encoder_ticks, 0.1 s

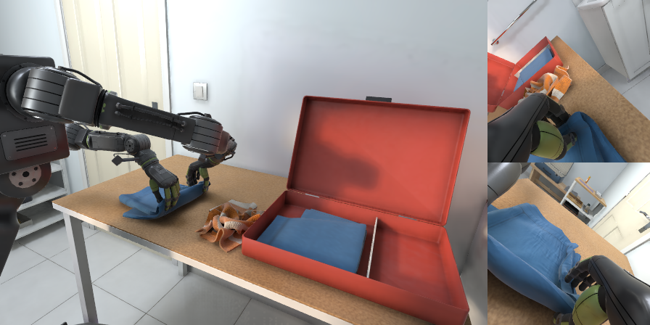R joints 67 43 -87 65 123 -58 -82, 521 -211 44, 0 7 -100, 6 100 7, 50, tips 15 14 125, 21 79 126, 4 79 126, -13 79 122, -28 82 109. L joints 52 -2 -83 85 56 -53 -8, 328 -222 51, 0 -7 -100, -1 100 -7, 2, tips 15 -42 123, 21 -59 126, 4 -59 125, -13 -55 122, -27 -55 110. Torso joints 468. Base. Camera -293 -843 501, 84 44 -33, 48 -88 4
2811,2537,1053,2791,3452,1384,1114,50,15,14,125,21,79,126,4,79,126,-13,79,122,-28,82,109,2636,2023,1105,3015,2686,1446,1959,2,15,-42,123,21,-59,126,4,-59,125,-13,-55,122,-27,-55,110,468,0,0,2048

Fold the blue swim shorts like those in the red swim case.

2813,2537,1053,2795,3451,1384,1118,39,15,19,125,21,73,126,4,73,126,-13,75,122,-28,77,109,2636,2023,1105,3016,2685,1446,1960,0,18,-65,111,20,-42,119,4,-51,122,-12,-50,120,-27,-55,110,468,0,0,2048
